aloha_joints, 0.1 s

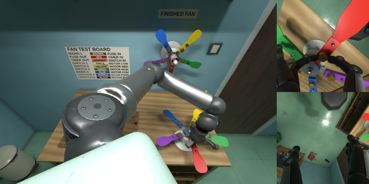R joints -38 143 47 102 -75 37 55, 521 -271 453, 0 0 -100, 0 100 0, 126, tips 0 -75 145, 23 74 147, 0 74 147, -23 74 147. L joints 75 43 -95 101 -75 -18 152, 505 218 115, 8 1 -100, -99 -10 -8, 21, tips 0 20 129, 23 -103 129, 0 -19 131, -23 -103 129. Torso joints 876. Base. Head 64 42. Camera 92 75 789, 32 66 -67, 90 -44 0
[1.303, 0.745, -1.660, 1.758, -1.302, -0.319, 2.654, 0.17, 0.000, 0.020, 0.129, 0.023, -0.103, 0.129, 0.000, -0.019, 0.131, -0.023, -0.103, 0.129, -0.661, 2.499, 0.823, 1.784, -1.313, 0.646, 0.956, 1.00, 0.000, -0.075, 0.145, 0.023, 0.074, 0.147, 0.000, 0.074, 0.147, -0.023, 0.074, 0.147, 0.876, 0.000, 0.000, 0.000, 1.114, 0.739]

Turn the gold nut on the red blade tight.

[1.303, 0.745, -1.660, 1.757, -1.302, -0.319, 2.653, 0.06, 0.000, 0.015, 0.124, 0.023, -0.098, 0.133, 0.000, -0.004, 0.123, -0.023, -0.098, 0.133, -0.661, 2.499, 0.823, 1.784, -1.313, 0.646, 0.956, 1.00, 0.000, -0.075, 0.145, 0.023, 0.074, 0.147, 0.000, 0.074, 0.147, -0.023, 0.074, 0.147, 0.876, 0.000, 0.000, 0.000, 1.113, 0.739]
